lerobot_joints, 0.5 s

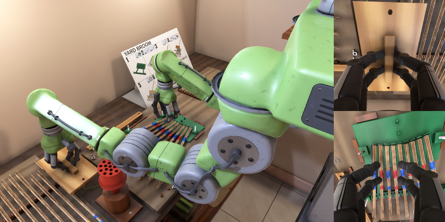R joints -14 -3 69 51 67 -156 -90, 519 -85 85, 1 0 -100, -99 15 -1, 34, tips 18 -25 146, 18 25 147, -18 25 147, -18 -25 147. L joints 14 26 50 34 125 141 21, 610 331 94, 0 0 -100, 0 100 0, 12, tips 18 13 146, 18 -14 146, -18 -14 146, -18 13 146. Torso joints 650. Base. Camera -34 554 748, 52 -61 -60, -77 -64 -2
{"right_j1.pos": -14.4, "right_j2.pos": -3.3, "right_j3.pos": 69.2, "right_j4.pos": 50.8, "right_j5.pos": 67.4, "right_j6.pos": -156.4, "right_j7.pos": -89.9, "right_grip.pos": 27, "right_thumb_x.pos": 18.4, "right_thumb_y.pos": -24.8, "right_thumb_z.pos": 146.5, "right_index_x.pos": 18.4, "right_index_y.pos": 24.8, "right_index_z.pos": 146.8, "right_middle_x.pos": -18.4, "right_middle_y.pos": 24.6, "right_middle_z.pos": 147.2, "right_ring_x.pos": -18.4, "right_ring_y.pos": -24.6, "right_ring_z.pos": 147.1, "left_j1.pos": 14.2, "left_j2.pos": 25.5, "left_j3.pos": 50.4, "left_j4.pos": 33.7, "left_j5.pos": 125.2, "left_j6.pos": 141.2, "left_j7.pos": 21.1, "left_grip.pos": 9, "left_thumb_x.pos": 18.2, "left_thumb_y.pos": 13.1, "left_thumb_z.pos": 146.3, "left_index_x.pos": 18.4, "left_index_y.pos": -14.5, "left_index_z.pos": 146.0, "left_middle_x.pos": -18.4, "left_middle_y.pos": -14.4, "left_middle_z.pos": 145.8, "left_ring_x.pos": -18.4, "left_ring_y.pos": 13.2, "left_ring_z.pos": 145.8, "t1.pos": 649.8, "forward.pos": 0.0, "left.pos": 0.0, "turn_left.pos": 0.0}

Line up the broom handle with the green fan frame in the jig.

{"right_j1.pos": 3.0, "right_j2.pos": -21.4, "right_j3.pos": 79.7, "right_j4.pos": 60.1, "right_j5.pos": 74.3, "right_j6.pos": -164.0, "right_j7.pos": -103.6, "right_grip.pos": 27, "right_thumb_x.pos": 18.4, "right_thumb_y.pos": -24.9, "right_thumb_z.pos": 146.4, "right_index_x.pos": 18.4, "right_index_y.pos": 24.9, "right_index_z.pos": 146.8, "right_middle_x.pos": -18.4, "right_middle_y.pos": 24.7, "right_middle_z.pos": 147.1, "right_ring_x.pos": -18.4, "right_ring_y.pos": -24.8, "right_ring_z.pos": 147.0, "left_j1.pos": 14.2, "left_j2.pos": 25.5, "left_j3.pos": 50.4, "left_j4.pos": 33.8, "left_j5.pos": 125.2, "left_j6.pos": 141.2, "left_j7.pos": 21.1, "left_grip.pos": 0, "left_thumb_x.pos": 17.9, "left_thumb_y.pos": -7.1, "left_thumb_z.pos": 136.3, "left_index_x.pos": 17.4, "left_index_y.pos": 16.4, "left_index_z.pos": 129.0, "left_middle_x.pos": -18.4, "left_middle_y.pos": 16.6, "left_middle_z.pos": 128.0, "left_ring_x.pos": -18.4, "left_ring_y.pos": -16.8, "left_ring_z.pos": 128.8, "t1.pos": 649.9, "forward.pos": 0.1, "left.pos": 0.0, "turn_left.pos": 0.0}
